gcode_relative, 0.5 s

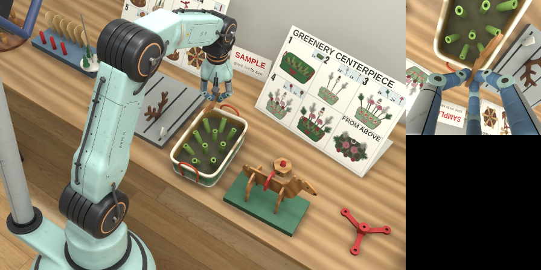R 467 -15 172, -1 0 -100, 1 100 0, 1, tips 0 -12 146, 6 5 145, -5 5 145. Base. Camera -354 -501 1161, 53 34 -78, 55 -84 0

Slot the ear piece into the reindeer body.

G91 G1 X-44.1 Y-128.6 Z42.6 A-0.3 B0.4 C0.0 S5.7
